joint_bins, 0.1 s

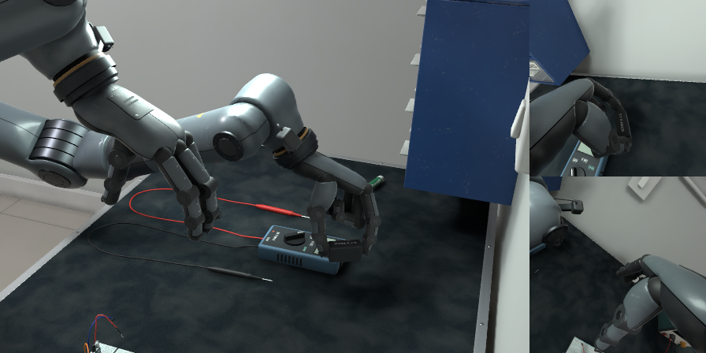R joints 103 29 -67 64 -110 85 -123, 624 96 219, 0 0 -100, 100 0 0, 96, tips 17 -13 122, 29 106 124, 6 107 125, -18 107 121. L joints 53 30 -12 64 24 -76 56, 786 313 75, 18 -33 -93, -80 -60 6, 25, tips 15 -17 123, 26 -72 125, 6 -45 64, -13 -42 57. Torso joints 462. Camera 934 -429 559, -30 84 -45, 94 34 1

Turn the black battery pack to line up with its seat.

128 128 128 128 128 128 128 255 128 128 128 128 128 128 128 128 128 128 128 128 131 125 125 121 112 122 153 27 128 128 128 128 128 128 128 128 128 128 128 128 128
